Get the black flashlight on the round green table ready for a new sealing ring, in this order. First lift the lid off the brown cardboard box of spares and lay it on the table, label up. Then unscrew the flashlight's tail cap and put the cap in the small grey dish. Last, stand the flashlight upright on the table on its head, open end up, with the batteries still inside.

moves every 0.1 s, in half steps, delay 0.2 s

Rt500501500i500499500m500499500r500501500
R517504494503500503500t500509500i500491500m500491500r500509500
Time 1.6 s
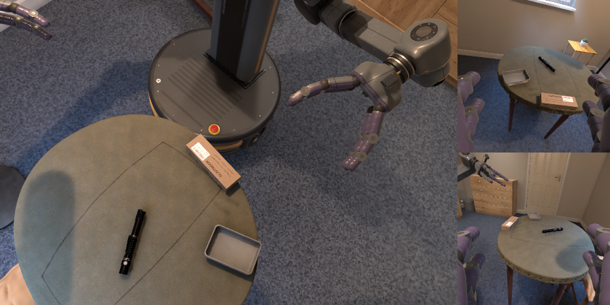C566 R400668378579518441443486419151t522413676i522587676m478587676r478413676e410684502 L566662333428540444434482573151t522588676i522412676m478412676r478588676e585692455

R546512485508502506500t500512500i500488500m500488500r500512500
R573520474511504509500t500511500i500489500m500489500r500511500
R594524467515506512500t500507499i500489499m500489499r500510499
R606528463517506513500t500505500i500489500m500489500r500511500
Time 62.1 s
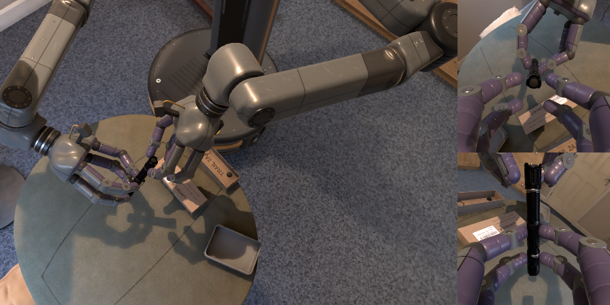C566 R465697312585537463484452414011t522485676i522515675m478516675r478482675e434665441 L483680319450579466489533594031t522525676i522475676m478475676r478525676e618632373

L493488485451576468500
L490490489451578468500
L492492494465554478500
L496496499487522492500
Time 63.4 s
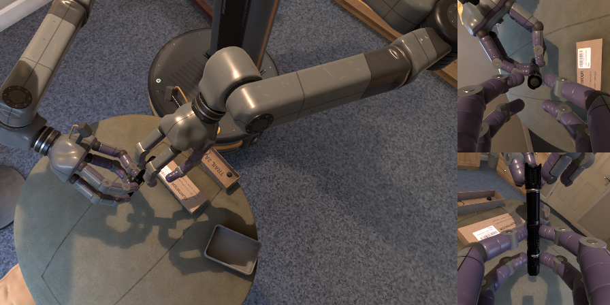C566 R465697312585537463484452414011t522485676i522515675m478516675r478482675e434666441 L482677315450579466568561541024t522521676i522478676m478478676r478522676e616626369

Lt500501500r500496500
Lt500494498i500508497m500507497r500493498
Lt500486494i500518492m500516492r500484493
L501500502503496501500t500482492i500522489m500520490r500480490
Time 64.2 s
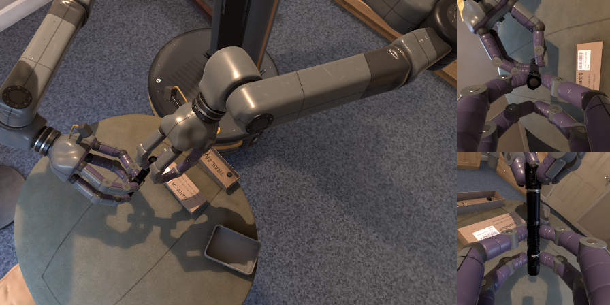C566 R465697312585537463484452414011t522485675i522515675m478516675r478482675e434666441 L482678315450579466564561547015t522517675i522483675m478494671r478508671e616627370

L505510515547424533500t500488495i500517494m500506498r500494498e509518514
L504508518549424532500t500489496i500515495m500504499r500496499e508510510
L500506519549424532500t500490496i500514495m500503499r500497499e503516508
L497506518549426532500t500491497i500513495m500501499r500498499e502514506
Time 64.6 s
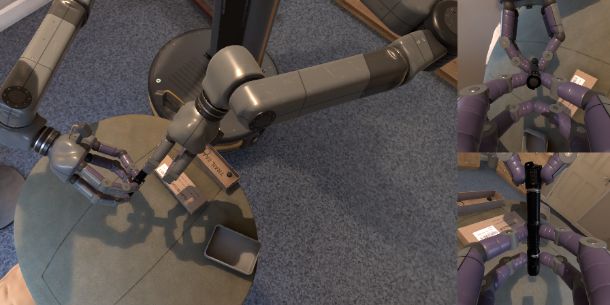C566 R465697312585537463484452414011t522485675i522515675m478516675r478482675e434665441 L483679318450579466518549585015t522517676i522483676m478493672r478508672e618631372

L495502516546426531500t500493497i500511496m500501500r500500499e498508501
L493502517546426531500i500510496m500499500r500501500e497506499
L490498514546428531500
L488498515546428531500
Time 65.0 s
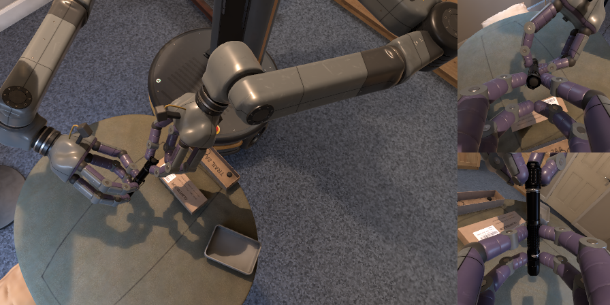C566 R465697312585537463484452414011t522485675i522515675m478516675r478482675e434665441 L483681322450580466458512590016t522517676i522482676m478493672r478509673e618633373

L485496513546426531500t500492497i500513495m500502499r500497499
L484494509547426533500t500491497i500514495m500504499r500496499
L485492507547428533500
L487490504546428531500r500497499e489484485
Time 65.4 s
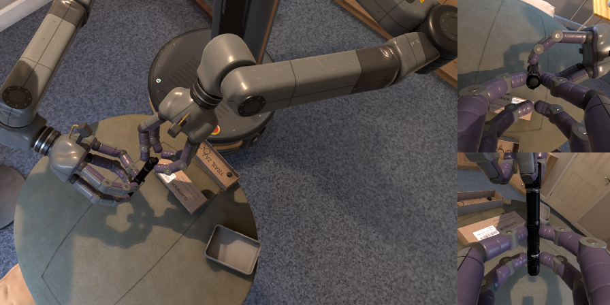C566 R465697312585537463484451414011t522485675i522515675m478516675r478482675e434665441 L480680324450580465418470550016t522517676i522482676m478492672r478510673e617633371

L485490501548428530500i500513496m500502499r500498499e489470480
L484490497549426532500t500492497i500512496m500501499r500499499
L486490496546426531500t500493497i500511496m500500499
L489488493546426531500i500510496m500499500r500501500
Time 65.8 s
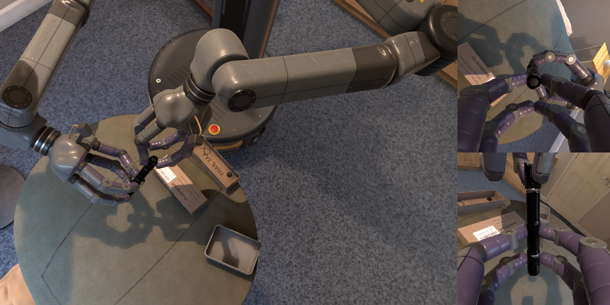C566 R465697312585537463484451414011t522485675i522515675m478516675r478482675e434665441 L477678325450580466419443486016t522517676i522482676m478493672r478509673e614629368

L490488489549424532500r500500501
L494488487549424534500t500491497i500512496m500502500r500498500
L497490484549422534500t500490496i500513495m500504499r500496498
L499492484551420534500
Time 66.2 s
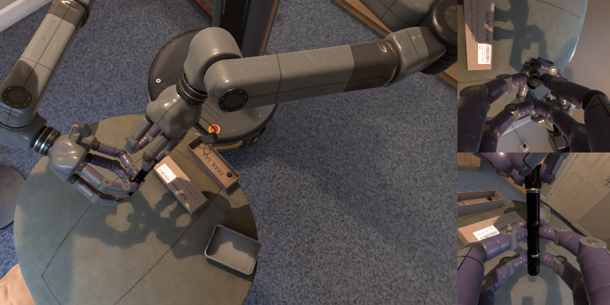C566 R465697312585537463484451414011t522485675i522515675m478516675r478482675e434666441 L475676323450580466460444427016t522518676i522482676m478492672r478510673e612622364

L501492483552418535500t500491497i500512496m500503499r500498499e501484497
L505494484552416535500m500502499e503510503
L509498482554416535500
L511498484554414537500
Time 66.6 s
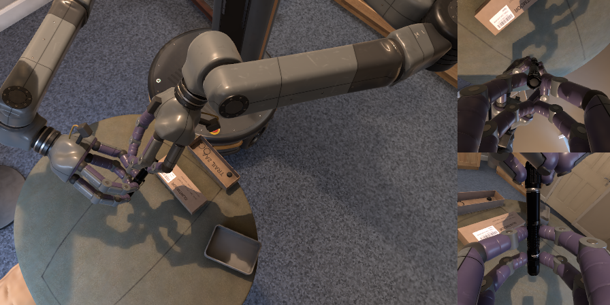C566 R465697312585537463484451414011t522485675i522515675m478516675r478482675e434665441 L474674320450579466526476406016t522517676i522483676m478493672r478509672e611619364

L515502487555412539500t500492497i500511496m500501500r500499499
L516506491555412539500i500510497m500499500
L516508492556414536500t500493497r500501500e504556520
L518508496554414535500r500499500
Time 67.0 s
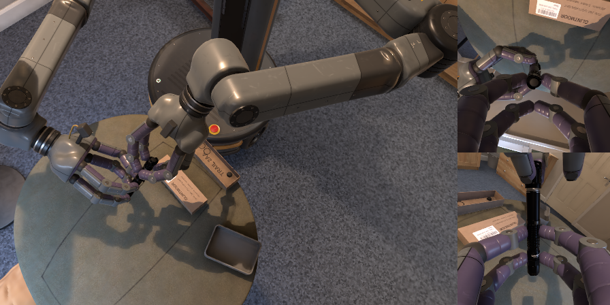C566 R465697312585537463484452414011t522485675i522515675m478516675r478482675e434666441 L477674316450579466578525443016t522518676i522482676m478493672r478510673e612630366

L513508500538440525500t500492497i500511496m500501500
L505504503516476510500t500491497i500512495m500503499r500497499
L501500502503494501500i500513495
L498498501i500512496
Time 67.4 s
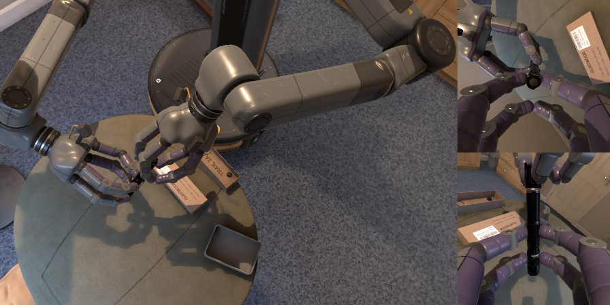C566 R465697312585537463484452414011t522485675i522515675m478516675r478482675e434665441 L480676315449579466582556509016t522518676i522482676m478492673r478510673e613642371

Lm500502500r500499500
hold
hold
Lt500496499i500506498m500500499r500499500
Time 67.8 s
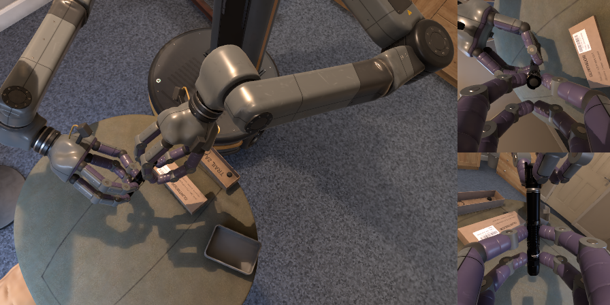C566 R465697312585537463484452414011t522485675i522515675m478516675r478482675e434665441 L481676315450579466582557512016t522517676i522482676m478493673r478510673e613642371

L498500501499502498500t500499500i500501500
Rt501524488i499465480m499462478r499535482 L498498501494508496500t500501500i500499500m500498500r500501500
L496496501487520494500t500502500i500497500m500497501r500503500
L490494501471546482500t500504500i500496500m500496501r500504500
L486492503454572469500t500507499i500493500m500489501r500509501
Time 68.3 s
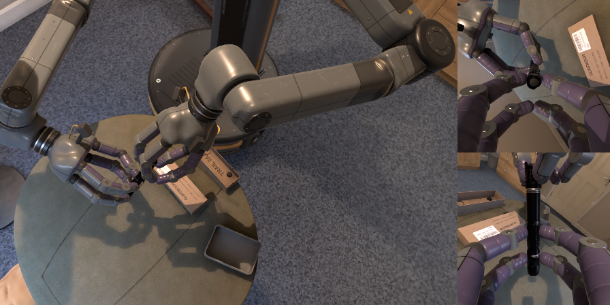C566 R465697312585537463484452414011t522485675i522515675m478516675r478482675e434665441 L480676315450580466583555508018t522519677i522481676m478492672r478510673e613641370

L484492508446584463500i500495500m500488502r500510502e496428476
L483494512446586463500t500502500m500489502r500509502
L484496516446586463500r500506502
L488498515446586463500m500496501r500504501
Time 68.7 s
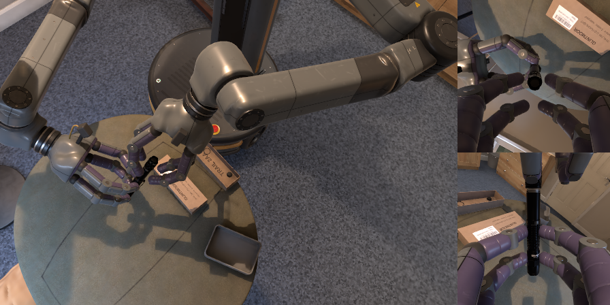C566 R465697312585537463484452414011t523485675i522515675m478516675r478482675e434665441 L477674316450579466582532453030t522525676i522475676m478482674r478518674e613631366

L491500518446584465500
L492502520449582466500
L496504518449580466500r500501500
L501506516449580466500
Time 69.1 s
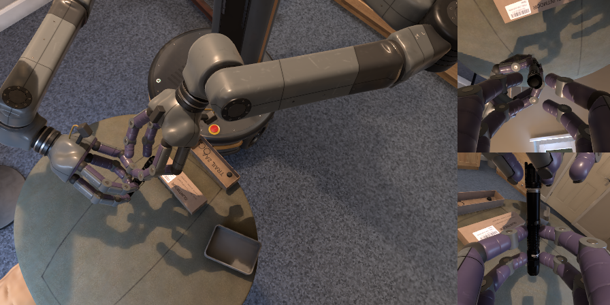C566 R465697312585537463484452414011t523485675i522515675m478516675r478482675e434665441 L475674319450579466536483408031t522525676i522475676m478476676r478524676e612620364

L504510518451578468500
L505510515451576468500
L508510512451574468500
L510510511453574467500
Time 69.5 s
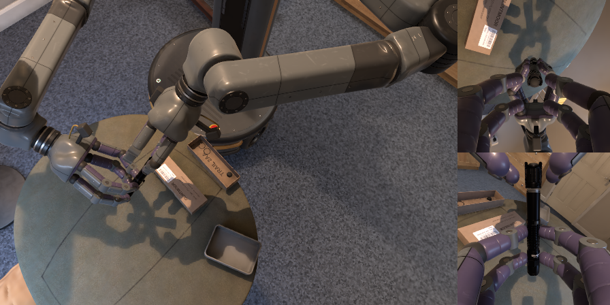C566 R465697312585537463484452414011t523485675i522515675m478516675r478482675e434665441 L474676323449579466471447420031t522525676i522475676m478476676r478525676e612624365

L511510509453574467500
L514510504454572469500e511520515
L515510501455572471500e510520518
L515508499454572469500
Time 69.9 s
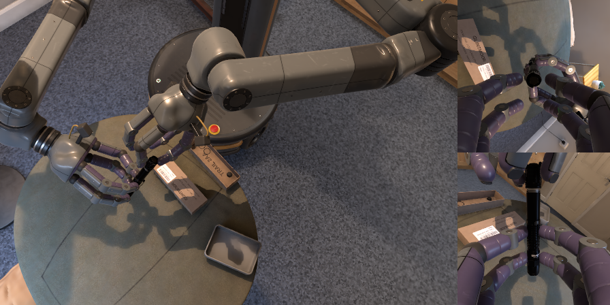C566 R465697312585537463484452414011t523485675i522515675m478516675r478482675e434665441 L476678325450580466424441474031t522525676i522475676m478476676r478525676e614629367

L514506497454572469500
L515504493454572469500
L513504489455572471500
L511504490455570471500
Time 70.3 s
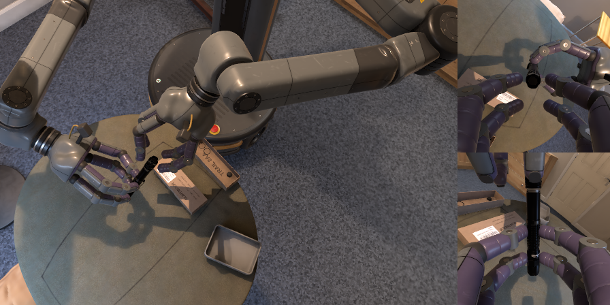C566 R465697312585537463484452414011t523485675i522515675m478516675r478482675e434665441 L480680325450580466415463538031t522525676i522475676m478476676r478525676e616633371

L511502488454570469500
L508498487454572469500
L506496485454572469500
L505494484453574467500
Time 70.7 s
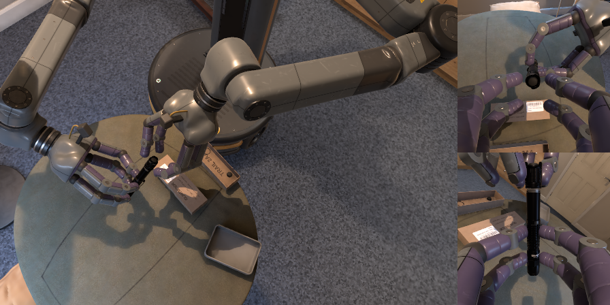C566 R465697312585537463484452414011t523485675i522515675m478516675r478482675e434665441 L483681322450579466446502584031t522525676i522475676m478476676r478525676e618635373

L503494482453574467500
L499492484452574470500e497480492
L495490485452576470500
L494490487451576468500
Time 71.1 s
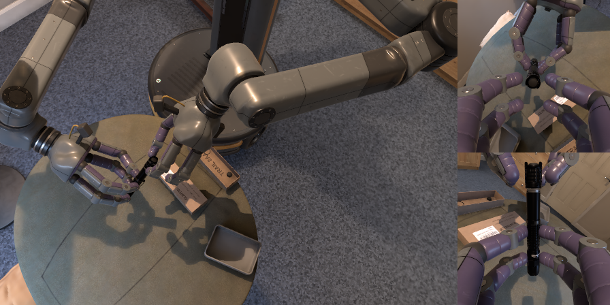C566 R465697312585537463484452414011t523485675i522515675m478516675r478482675e434665441 L484680319450580466504541591031t522525676i522475676m478476676r478525676e618632373

L491488491451576468500
L492492494465554476500
hold
L500498500497504499500
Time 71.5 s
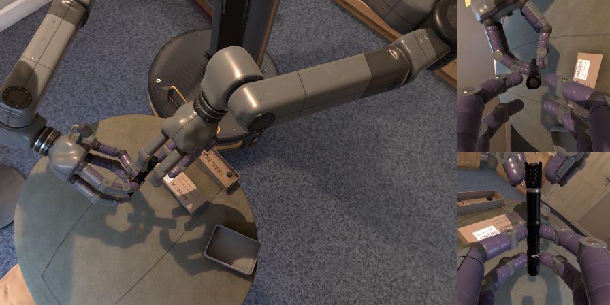C566 R465697312585537463484452414011t523485675i522515675m478516675r478482675e434665441 L482678316450579466561561551031t522525676i522475676m478476676r478525676e617627370

hold
hold
Lt500497500i500502500m500501500r500498500
Lt500494500i500506500m500504500r500495500
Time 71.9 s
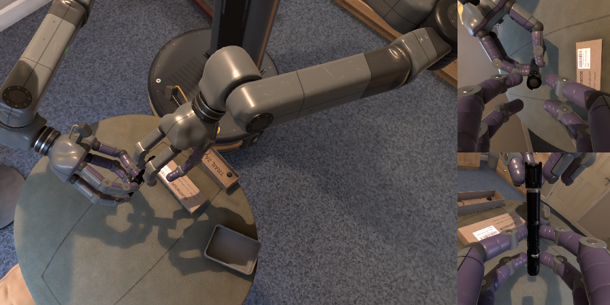C566 R465697312585537463484452414011t523485675i522515675m478516675r478482675e434665441 L482677315450579466568561541031t522525676i522475676m478476676r478525676e616626369

Lt500494500
Lt500494500i500506500m500504500r500495500
Li500505499m500504500r500495500
Lt500499499m500504500
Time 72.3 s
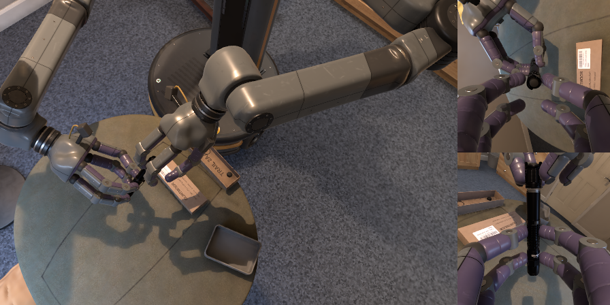C566 R465697312585537463484452414011t523485675i522515675m478516675r478482675e434665441 L482677315450579466568561541020t522519676i522480676m478479676r478521676e616626369

Lt500497499i500503499m500501500r500499500
Lt500491497i500511496m500508497r500491497
Lt500485494i500519492m500515493r500484493
L501502502506490504500t500485494i500520492m500516493r500484493
L503502503516476510500t500488495i500517493m500508497r500493496
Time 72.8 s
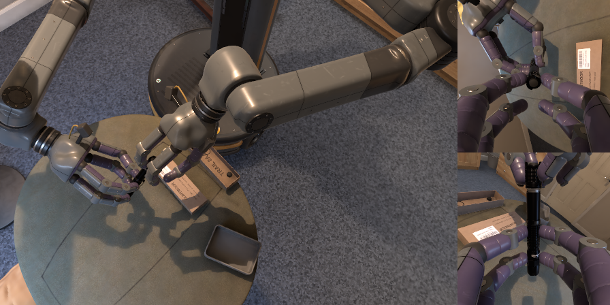C566 R465697312585537463484452414011t523485675i522515675m478516675r478482675e434665441 L482677315450579466568561541017t522517676i522481676m478483675r478516675e616626369

L506504506530456520500t500490496i500515495m500502500r500498499
L508508510541436529500i500514495m500501500r500499499
L507510515546426531500t500491497i500513496m500501500r500499500e508516512
L506508517548424530500t500492497i500512496m500499500r500500501e505510509
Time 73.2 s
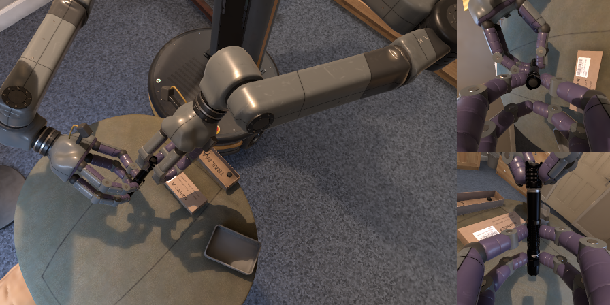C566 R465697312585537463484452414011t523485675i522515675m478516675r478482675e434665441 L482678316450579466553559560015t522516676i522482676m478491672r478507672e617628370

L502506518549424532500
L497504518549424532500t500493497i500511496r500501500
L497504518548426530500m500499501
L495502516546428531500i500510497m500499501r500502500
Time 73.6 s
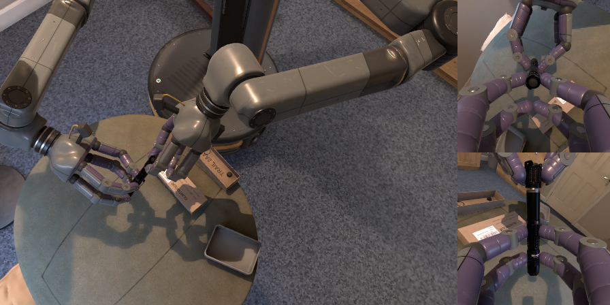C566 R465697312585537463484452414011t523485675i522515675m478516675r478482675e434665441 L484680319450579466494536593016t522516676i522481676m478490672r478508673e618632373

L490502516546428531500r500501500
L488498515546426531500i500511496e495494491
L487496513546426531500e494490489
L487494511546428531500e494492489
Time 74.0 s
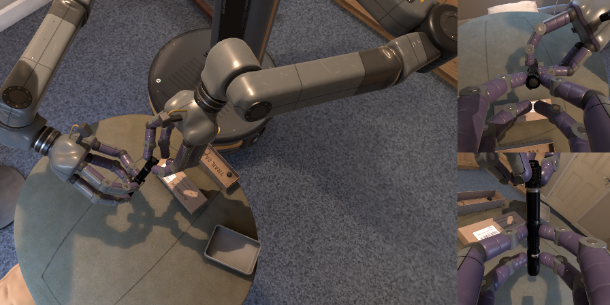C566 R465697312585537463484451414011t523485675i522515675m478516675r478482675e434665441 L482681323450579466439495579016t522516676i522481676m478489673r478510673e618635373

L486492509546428531500t500492497i500512496m500501499r500499500
L485492507547426533500m500502499r500498500
L484490503547426533500
L485490501546428531500
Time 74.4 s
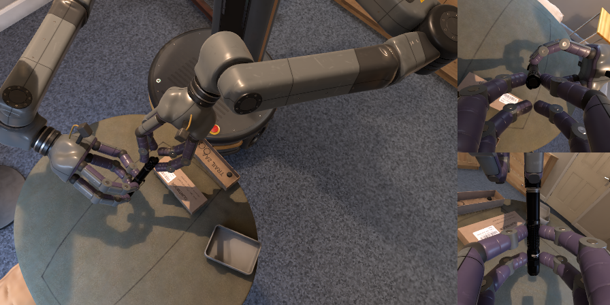C566 R465697312585537463484451414011t523485675i522515675m478516675r478482675e434666441 L479679325450580466414457527016t522517676i522482676m478489673r478510673e616632370

Rt499525488i501465480m501462478r501535482 L487488498548428530500
L487488494549426532500i500511496m500499500r500501500e491468484
L491488491547424533500t500493497i500510496e489468487
L492488490547424533500e492470490
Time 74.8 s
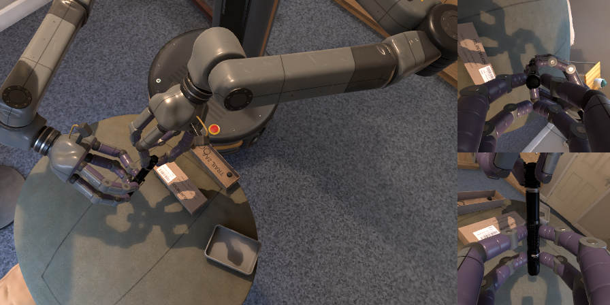C566 R465697312585537463484451414011t522484675i522515675m478516675r478482675e434666441 L476677325450580466435440454016t522517676i522482676m478490672r478508673e613626366

L494488487549424534500e493472492
L497490484551422534500t500491497i500512496m500501500r500499499e496482495
L501492483551420534500t500490496m500503499r500497498e497494497
L503492482552418535500i500513495r500497499e503506501
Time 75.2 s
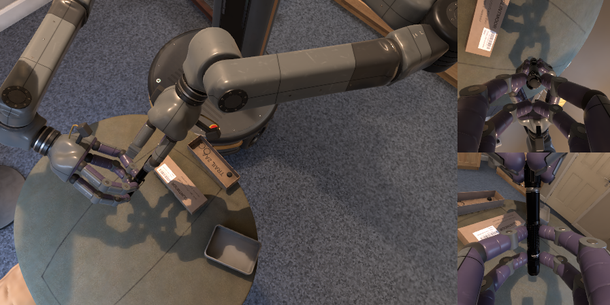C566 R465697312585537463484451414011t522485675i522515675m478516675r478482675e434665441 L474675322450579466483452414016t522517676i522482676m478489672r478509673e612620364

L507496483552416535500e501522504
L511498484554414537500r500499500e505534509
L512500485555412539500e509548514
L515504489556412536500t500491497i500512496m500501500e505558515
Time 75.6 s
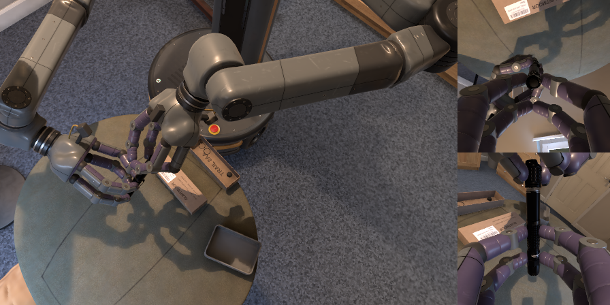C566 R465697312585537463484451414011t522485675i522515675m478516675r478482675e434665441 L475674318450580466549494413015t522517676i522482676m478491672r478508672e612622364

L516504491556414536500e504560518
L517508494554414537500
L516508499549424532500i500511496m500500499r500501500
L509504501527456516500t500492497i500510496m500499500
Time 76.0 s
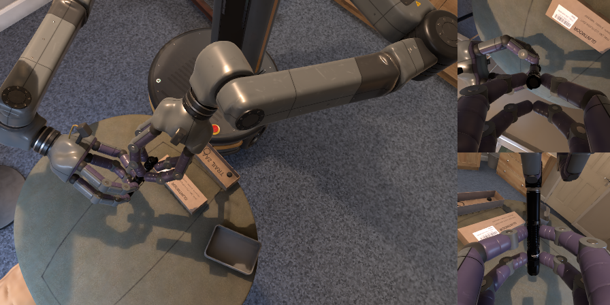C566 R465697312585537463484452414011t522485675i522515675m478516675r478482675e434665441 L478675315449579466586541469016t522517676i522482676m478490672r478508672e613634368

L503500501508486504500
hold
Lt500491497i500511496m500501500r500499500
hold
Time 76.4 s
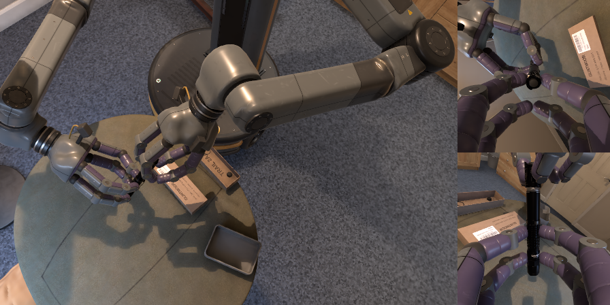C566 R465697312585537463484452414011t522485675i522515675m478516675r478482675e434665441 L481676315450579466582557512016t522517676i522482676m478490672r478509672e613642371

Lt500494498i500507498
Lt500499500i500502500m500499500r500501500
L498498501497504499500t500501500i500499500
L498498501494510496500t500502500i500498500m500497500r500503500
L496496499486524490500t500503499i500496499m500496500r500504500
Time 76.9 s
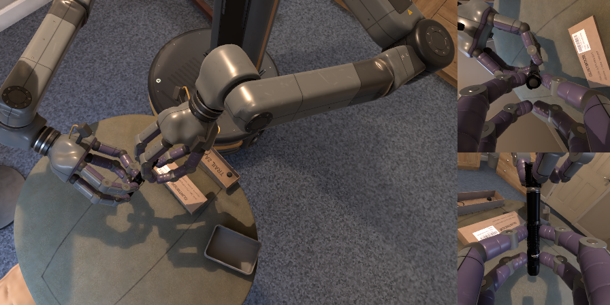C566 R465697312585537463484452414011t522485675i522515675m478516675r478482675e434665441 L481676315450579466582556511017t522518677i522481676m478490672r478509672e613642371

L488494502468552479500t500506500i500495500m500493501r500507501
L483492506451576468500t500507499i500495500m500491502r500510502
L484492508446584463500t500504499i500497500m500491502r500510502e499434479
L485492511446586463500m500493502r500508502e501434483
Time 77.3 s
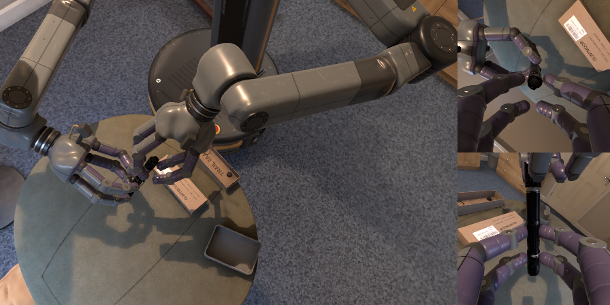C566 R465697312585537463484452414011t522485675i522515675m478516675r478482675e434665441 L479675315450580466586544476027t522523676i522477676m478484673r478514673e613638369

L486496515446586465500t500499500r500505502e498446488
L487498517446586465500m500497501r500503501e495462491
L489500518446584465500r500502501e498474494
L494502519446582465500
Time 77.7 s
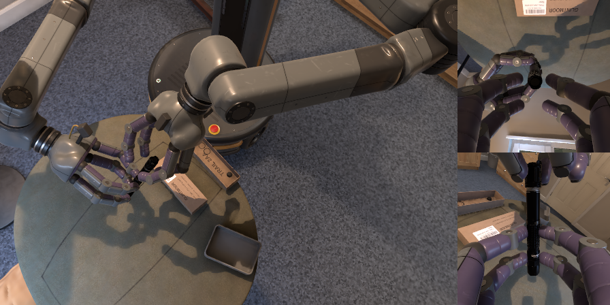C566 R465697312585537463484452414011t522485675i522515675m478516675r478482675e434666441 L475674318450579466555499417031t522525676i522475676m478477675r478523675e612623364

L498508520448580465500
L501506516451578466500
L505510515453576467500
L507510515454576469500
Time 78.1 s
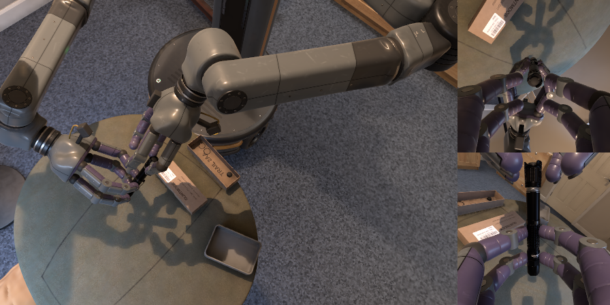C566 R465697312585537463484452414011t522485675i522515675m478516675r478482675e434666441 L474675322450579465491456411031t522525676i522475676m478475675r478525676e611619364

L508510512452576470500
L509510509451574468500
L513510506451574468500e509518514
L514510504454574469500
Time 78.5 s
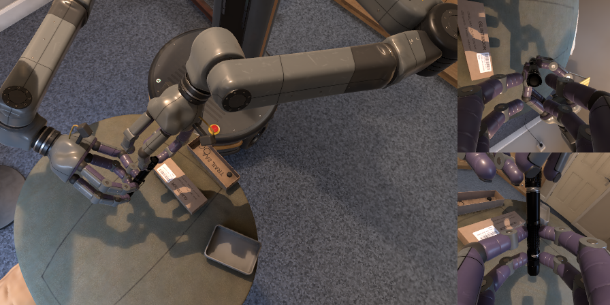C566 R465697312585537463484452414011t522485675i522515675m478516675r478482675e434665441 L476677325449579466436439453031t522525676i522475676m478475675r478525676e613627366

L516510503454572469500
L515508499454570469500
L513506496454570469500
L515504493454572469500
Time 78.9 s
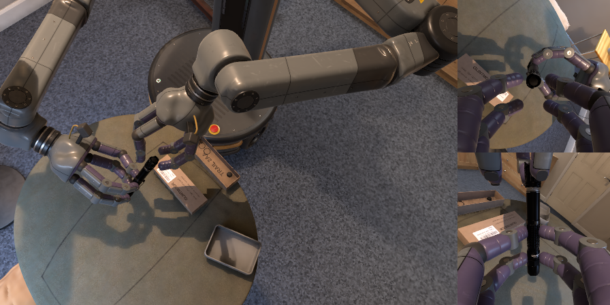C566 R465697312585537463484452414011t522485675i522515675m478516675r478482675e434665441 L479679325450579466414453518031t522525676i522475676m478475675r478525676e615632370

L514504491456572468500
L513502487456572470500
L508500487455572471500
L508498485454572469500
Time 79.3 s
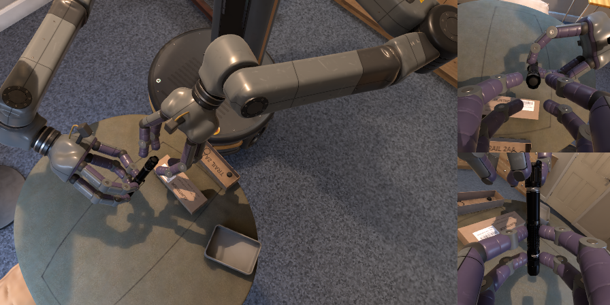C566 R465697312585537463484452414011t522485675i522515675m478516675r478482675e434665441 L482680323450580466433489573031t522525676i522475676m478475675r478525676e617634373

L506496485454572469500e503482497
L503496484452574470500
L501494485451574468500
L499490484451574468500
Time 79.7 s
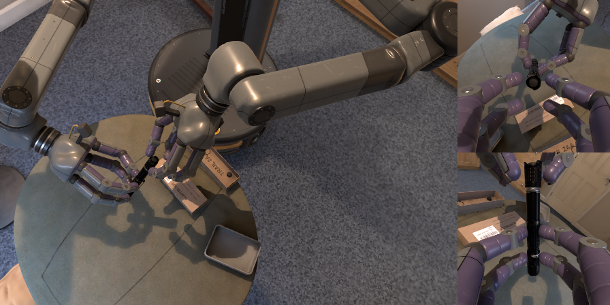C566 R465697312585537463484452414011t522485675i522515675m478516675r478482675e434665441 L484680320450579466484530594031t522525676i522475676m478475675r478525676e618633373

L495490485453574467500
L492490488451576468500
L491490491452574470500
L494492496470548480500
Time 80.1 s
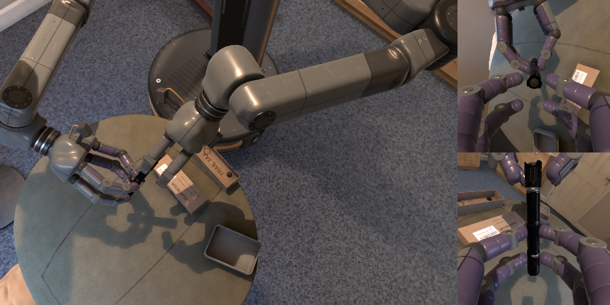C566 R465697312585537463484452414011t522485675i522515675m478516675r478482675e434665441 L483678317450580466545557569031t522525676i522475676m478475675r478525676e617629371

L497496499489516493500
L500498500497502499500
hold
hold
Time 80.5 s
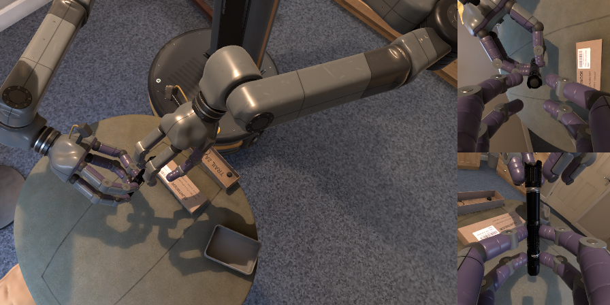C566 R465697312585537463484452414011t522485675i522515675m478516675r478482675e434665441 L482677315450579466568561541031t522525676i522475676m478475675r478525676e616627370

Lt500497500i500503500m500502500r500497500
Lt500495500i500505500m500509500r500495500
Lm500505500r500495500
Lt500495500i500505500m500504500r500495500
Lt500496500i500505500m500503500r500495500
Lt500499499i500502499m500502499r500498499
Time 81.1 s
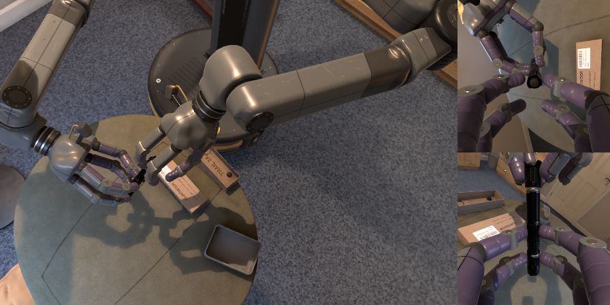C566 R465697312585537463484452414011t522485675i522515675m478516675r478482675e434665441 L482677316450579466568561541022t522521676i522479676m478481676r478521676e616627370

Lt500492496i500513495m500513495r500487495
Lt500484493i500524489m500523490r500477489
L500500500502498499500t500480491i500529486m500526487r500474487
L503502501508488506500i500527487m500518491r500482491
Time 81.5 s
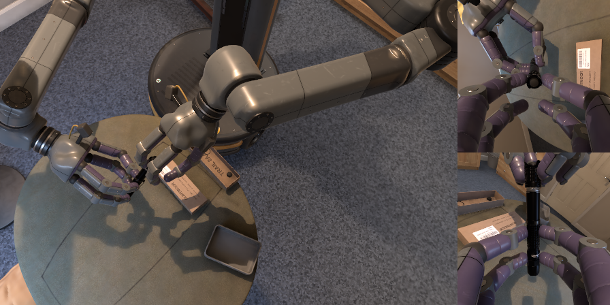C566 R465697312585537463484452414011t522485675i522515675m478516675r478482675e434665441 L482677316450579466568561541017t522519675i522482675m478485674r478515675e616627370

L504504505517472513500t500480492
L507506508530452522500t500481492i500525488m500516492r500484492
L508508512543434528500t500482493i500525489m500515493r500485493e508510510
L507508515548426530500t500484493i500524490m500514494r500486494e508510510
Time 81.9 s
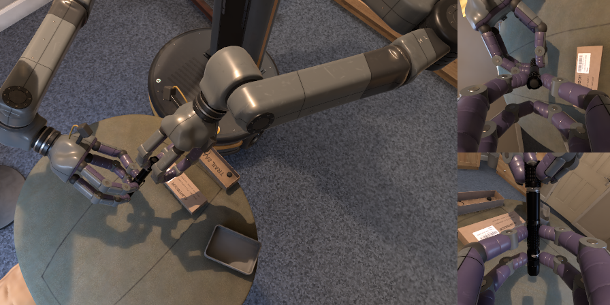C566 R465697312585537463484452414011t522485675i522515675m478516675r478482675e434665441 L482678316450579466560561552014t522517675i522483675m478493671r478507671e617628370

L503508516549424532500i500522490m500513494r500487494
L501506516549424532500t500485494i500522491m500511495r500488495
L499506517548426530500t500486494i500520491m500510495r500490495
L496504518546426531500t500487495i500519492m500509496r500491496
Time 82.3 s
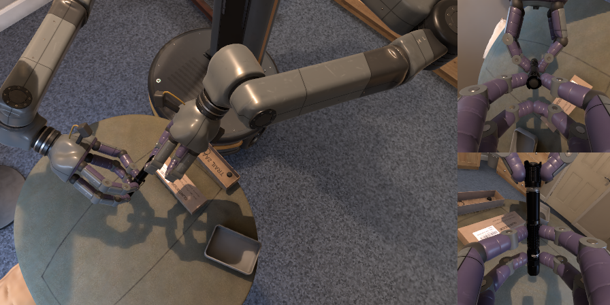C566 R465697312585537463484452414011t522485675i522515675m478516675r478482675e434665441 L484679319450579466507543590015t522517675i522483675m478493672r478507672e618631373

L493502517546426531500
L490500516546426531500t500488496i500518493m500508497e499502496
L488498515546428531500r500492496e496498493
L487496513546428531500i500517493m500507497r500493497e495496491
